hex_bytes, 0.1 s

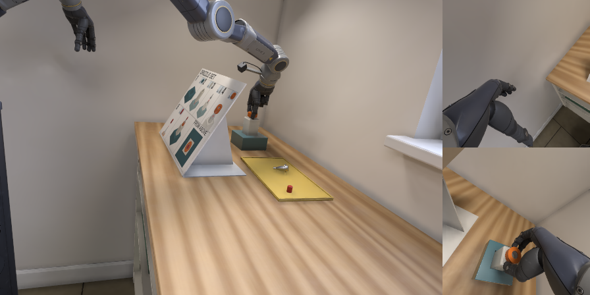R 148 218 1144, 0 100 0, -14 0 99, 32, tips 24 22 124, 23 72 125, 5 67 124, -10 43 56, -22 42 51. L -463 53 1115, 0 100 0, -1 0 -100, 96, tips 15 12 123, 21 -106 124, 4 -106 125, -13 -107 122, -28 -104 102. Base. Camera 1184, 4 30 95, 99 -12 0

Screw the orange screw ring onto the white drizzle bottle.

8008008008008008008E67D87F68008008008008078278008017F18277F97FE821800800800800800800000800800800800800800800800800800800800800800800800800800
